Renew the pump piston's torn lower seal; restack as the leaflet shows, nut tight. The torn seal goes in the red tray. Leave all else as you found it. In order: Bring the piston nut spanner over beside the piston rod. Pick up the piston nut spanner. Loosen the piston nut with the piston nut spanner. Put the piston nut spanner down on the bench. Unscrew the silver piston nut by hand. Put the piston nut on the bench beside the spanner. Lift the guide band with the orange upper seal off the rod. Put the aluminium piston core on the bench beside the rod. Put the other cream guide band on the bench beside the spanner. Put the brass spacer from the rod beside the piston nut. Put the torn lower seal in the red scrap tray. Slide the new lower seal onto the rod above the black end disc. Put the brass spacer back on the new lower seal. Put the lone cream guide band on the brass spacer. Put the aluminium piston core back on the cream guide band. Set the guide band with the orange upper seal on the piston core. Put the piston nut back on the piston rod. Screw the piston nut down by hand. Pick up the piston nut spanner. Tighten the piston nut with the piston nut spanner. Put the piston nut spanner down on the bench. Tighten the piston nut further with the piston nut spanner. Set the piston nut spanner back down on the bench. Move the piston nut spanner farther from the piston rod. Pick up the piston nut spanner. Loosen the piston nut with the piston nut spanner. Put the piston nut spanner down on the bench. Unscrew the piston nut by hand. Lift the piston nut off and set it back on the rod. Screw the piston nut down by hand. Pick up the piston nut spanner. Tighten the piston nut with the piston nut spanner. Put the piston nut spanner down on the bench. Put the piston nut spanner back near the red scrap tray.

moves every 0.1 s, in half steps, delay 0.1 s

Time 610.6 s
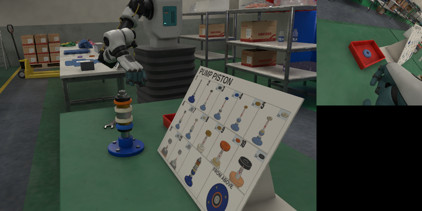C517 R475569546499600500575500434017t517524606i517570607m506543575r490540566l479539560e435546633

R501538502e490542495
R501540502500500500500e490542495
R501538502e488542496
R501530502e487538494
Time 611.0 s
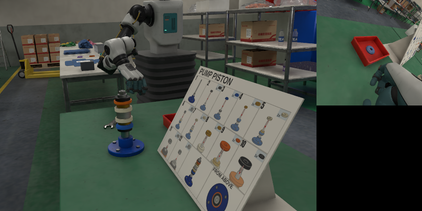C517 R474577546499600500575501434017t517524606i517570607m506543575r490540566l479539560e433554633

R503516501e487528494
hold
hold
hold
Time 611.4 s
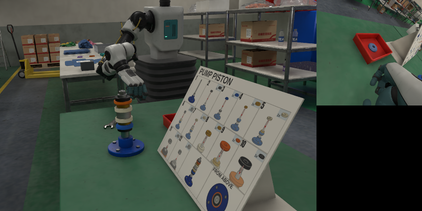C517 R475582546499600500575501434017t517524606i517570607m506543575r490540566l479539560e431561631

hold
R501500504
hold
R492500501499494498500
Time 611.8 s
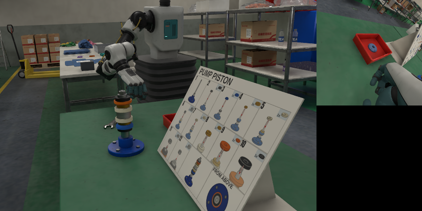C517 R475582546499600500575500434017t517524606i517570607m506543575r490540566l479539560e432560631

R480502499497488499500
R455508496496472495500
R434510491495458493500
R416514488496450489500
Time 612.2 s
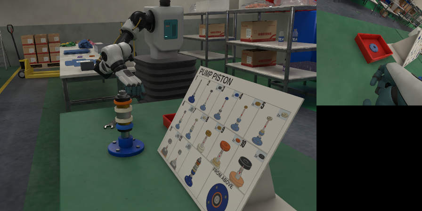C517 R471583546501600499581499441017t517524606i517570607m506543575r490540566l479539560e427557632

R415512486496450489500
R434508489496458491500
R459504494497470493500
R480500499499484496500
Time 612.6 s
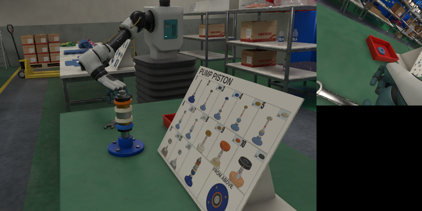C517 R455586542508600498595491469017t517524606i517570607m506543575r490540566l479539560e422548627

hold
hold
hold
R501516504
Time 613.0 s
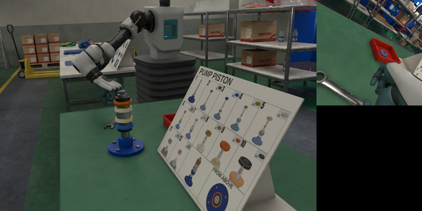C517 R453586542510599498597490476017t517524606i517570607m506543575r490540566l479539560e423547625

R501536504
R501560504
R501568502
R501564502
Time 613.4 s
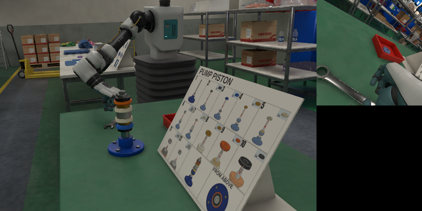C517 R453594542510599498597490476017t517524606i517570607m506543575r490540566l479539560e425549625

R501548502498498501500t501505500i501495500
R501524502
R501510504i500495500
Ri500495500
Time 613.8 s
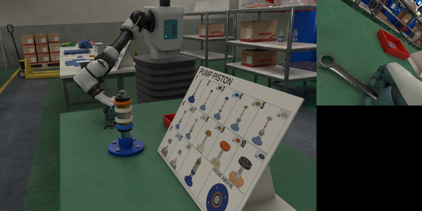C517 R452602542510599497597490477011t517528606i518565607m506543575r490540566l479539560e429552625

hold
Rt501502501i500501500
Rt501503501
Rt500500501i500498500
Rt500502499i501493498m500500498r500500498l500500498
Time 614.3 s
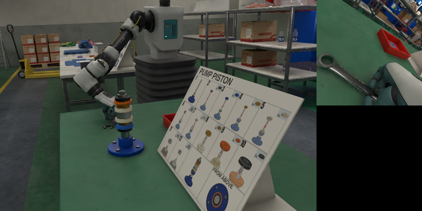C517 R452603542509600497597490477008t517530605i518564608m506543575r490540566l479539560e429552625

Rt501506498i502490496m500500497r500500497
Rt501507498m500500497r500500497l501500497
Rt501508498i501491496m500500497r500500497
R503498503m500500497r500500497l501500497
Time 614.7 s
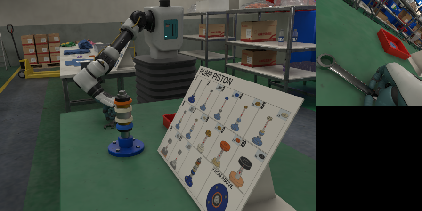C517 R453603542510599497597490477005t518532604i519561607m506543571r490540563l479539557e429552625

R503494503m500500497r500500497
R503482503m500500497r500500497l500500498
R501460504m500500497r500501497l500500498
R501444504
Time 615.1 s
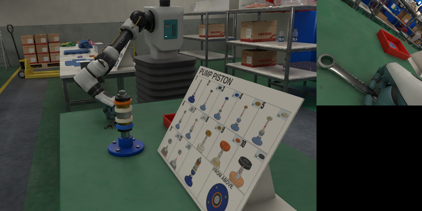C517 R453602542510599498597490477005t518532606i518561608m506544567r490540559l479539554e429552625

R500442504t500503498i501494497m500500497l500501498
R501454504t500501499i501496499m500501499r500502500l500501500
Ri501496498m500501501r500501501l500501501
Rm500500503r500501502l500500502
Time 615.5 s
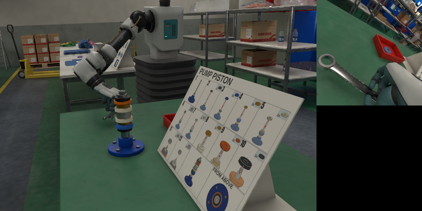C517 R453592542510599497597490477006t518532606i518561608m506544565r490541558l479540553e425549625

Rr500500502
Rm500500502
R501492502500502500500l501500501
R504486499500508500500m500500501
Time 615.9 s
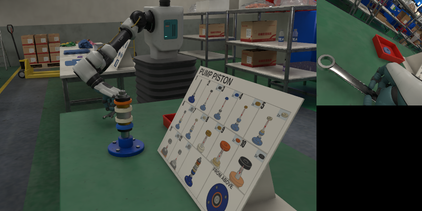C517 R453592542510599497597490477006t518532606i518561608m506544568r490542560l478540554e425549625

R510478492500518500500
R519462484500532500500
R529450476500546500500
R530448473498556501500
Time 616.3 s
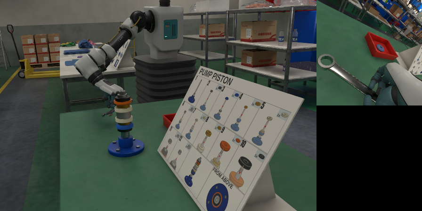C517 R455588539509599496592490463006t518532606i518561608m506544568r490542560l479540555e423549626

R526458473498560501500
R520472475500564500500
R515484479499566498500
R512494480500566500500
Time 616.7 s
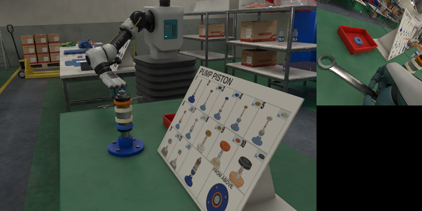C517 R460581533507599493566490425006t518532606i518561608m506544568r490542560l479540555e424553630

R509496484498566501500
R506496483498566501500
R503496486498566501500
R497494488500566500500
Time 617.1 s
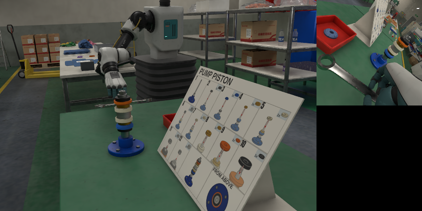C517 R461581529503599490533489406006t518532606i518561608m506544568r490542560l479540555e431559631

R491496493500566500500
R484496498501566502500t499502498i500496499r500500501
R481496501501566502500
R478496500501566502500
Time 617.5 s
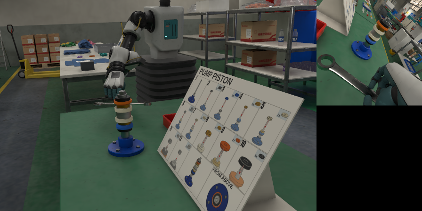C517 R458581528499599489489489401006t518532606i518561609m506544568r490542561l479540555e443566630

R478496500501566502500
R474498504503566501500
R468498511502566499500
R460496518502566499500
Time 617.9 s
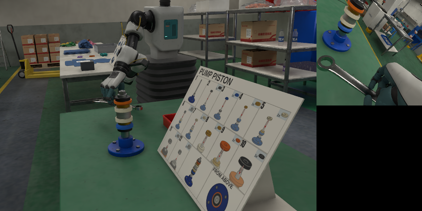C517 R453581528495599491448490415006t517532606i518562609m506544568r490542561l479540555e455567627

R455496522502566499500t500504498i501494498
R452496525502566499500
R452496525502564499500
R453494527502562499500t500505497i501493497r500500499
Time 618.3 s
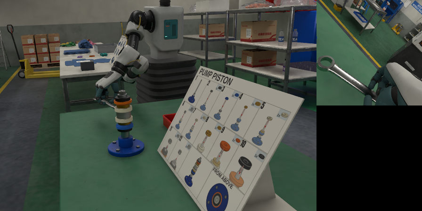C517 R443581532493600495414491450006t517532606i518561609m506544568r490542561l479540555e459564622

R457494523501558497500
R469494519501544497500t500507497i501492496m500500498r499500498l500500499
R479494512502530499500
R490494508t501508496i502491495m500500498r500501498l500501498
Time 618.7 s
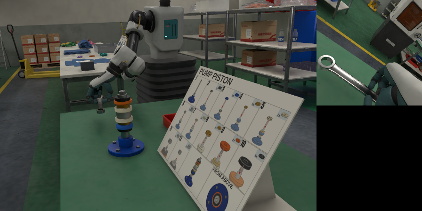C517 R437581535494600498403493478005t517532606i518561609m506544567r490542560l479540555e459561619

R496496506500506500500
Rt501509495i502490494m500501498r500501498l500501498
hold
hold
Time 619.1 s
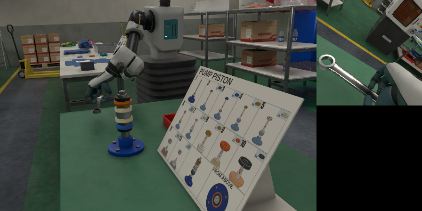C517 R436581536494600499402493482006t518532606i518561609m506545565r490543558l478541552e459560618

Rt500510495i502489494m500500498r500500499l500500499 B501503502
B504511508
B509524518
R509492501 B514538527
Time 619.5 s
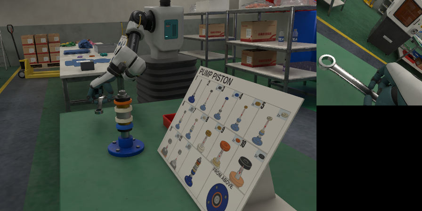C517 R440582535494600499402494481006t518532606i518561609m506545563r490542557l478542551e461560618

B518549535
B521556540
B523561544
B523562544
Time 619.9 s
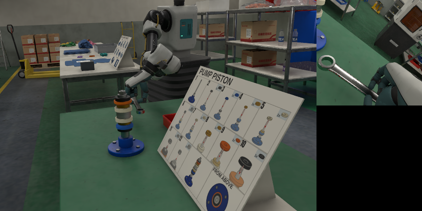C517 R480581530494600498405493471005t517532606i518561609m506545563r490542557l478541551e489560615

B521560543
B519555540
B517547534
B514537527
